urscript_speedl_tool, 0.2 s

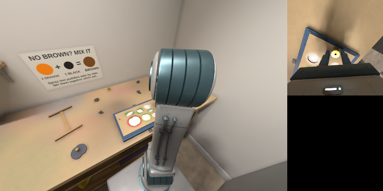R 111 493 457, 0 100 1, 89 1 -46, 36. Base. Head -31 40. Camera 533, 0 65 76, 100 0 0

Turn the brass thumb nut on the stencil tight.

speedl(in_tool([0.004, 0.002, -0.001, -0.01, -0.01, -0.02]), a=5)
rq_move(255)
set_base([0.000, 0.000, 0.00])
set_head([0.00, 0.00])
